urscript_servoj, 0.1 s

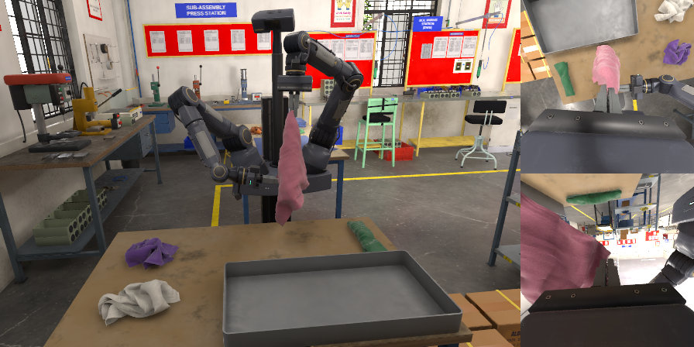R joints 33 41 21 119 59 56 28, 393 -56 234, 7 98 -17, -100 7 0, 2. L joints -16 39 52 56 -47 103 36, 475 -15 498, 17 -8 -98, -28 -96 3, 2. Torso joints 579. Base. Camera 1583 -213 665, -95 7 -32, 8 100 -3
servoj([0.5707, 0.7224, 0.3606, 2.0812, 1.0363, 0.9702, 0.4806]) # right
rq_move(251) # right
servoj([-0.2789, 0.6779, 0.8989, 0.9844, -0.8176, 1.7959, 0.6307]) # left
rq_move(251) # left
set_torso([0.579])
set_base([0.000, 0.000, 0.0000])

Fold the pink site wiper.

servoj([0.5282, 0.6679, 0.3330, 2.0537, 0.9815, 0.9701, 0.5813]) # right
rq_move(255) # right
servoj([-0.2429, 0.6708, 0.9127, 0.9908, -0.8153, 1.8057, 0.5179]) # left
rq_move(255) # left
set_base([0.000, 0.000, -0.0006])
